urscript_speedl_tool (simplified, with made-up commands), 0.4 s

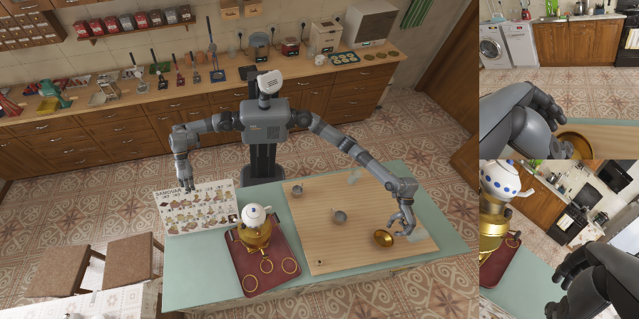R -300 893 534, 3 98 -18, 16 -18 -97, 28, tips 17 25 123, 26 69 125, 6 69 124, -13 40 66. L 654 1093 362, -45 85 -28, -53 0 85, 25, tips 17 -26 124, 25 -67 125, 6 -67 124, -13 -40 66. Base. Camera 1238, -6 80 60, 100 8 0

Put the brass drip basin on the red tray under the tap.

right: speedl(in_tool([0.000, 0.000, 0.000, 0.00, 0.00, 0.00]), a=5)
right: rq_move(181)
right: set_thumb([0.000, 0.000, 0.000])
right: set_index([0.000, 0.000, 0.000])
right: set_middle([0.000, 0.000, 0.000])
right: set_ring([0.000, 0.000, 0.000])
left: speedl(in_tool([-0.013, 0.000, 0.020, 0.00, 0.00, 0.00]), a=5)
left: rq_move(188)
left: set_thumb([0.000, 0.000, 0.000])
left: set_index([0.000, 0.000, 0.000])
left: set_middle([0.000, 0.000, 0.000])
left: set_ring([0.000, 0.000, 0.000])
set_base([0.000, 0.000, 0.000])
